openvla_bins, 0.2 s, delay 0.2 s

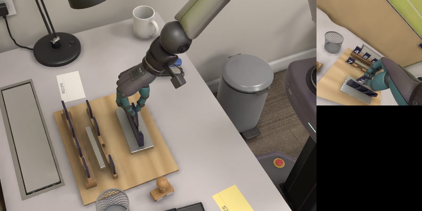R -64 7 1070, -1 63 78, -95 23 -20, 1, tips 15 38 124, 24 54 126, 6 54 125, -10 41 57, -22 41 52. Base. Camera 1006, 1 -63 -78

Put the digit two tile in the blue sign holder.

128 128 128 128 128 128 0 128 128 128 128 128 128 128 128 128 128 128 128 128 128 128 128 128 128
